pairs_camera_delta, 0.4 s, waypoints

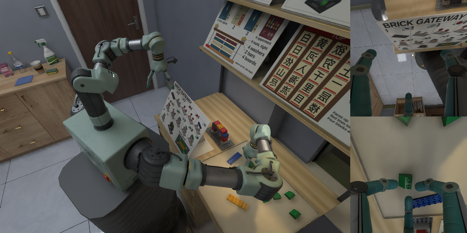R 404 244 1010, 8 71 70, -98 -7 17, 36, tips 0 -32 134, 20 12 133, -20 12 133. L -76 -198 1082, 8 71 70, 76 41 -51, 142, tips 0 82 147, 71 -41 147, -71 -41 147. Base. Camera 944, -8 -71 -70

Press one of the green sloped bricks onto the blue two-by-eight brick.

R: position x=+0 y=+0 z=+0 rotation rx=+0.0 ry=+0.1 rz=+0.0 grip=-13 thumb thumb_x=+0 thumb_y=+10 thumb_z=-2 index index_x=-4 index_y=-3 index_z=-1 middle middle_x=+4 middle_y=-3 middle_z=-1 | L: position x=+0 y=+0 z=+0 rotation rx=+0.0 ry=+0.1 rz=-0.1 | base forward=+0 left=+0 turn_left=+0.0
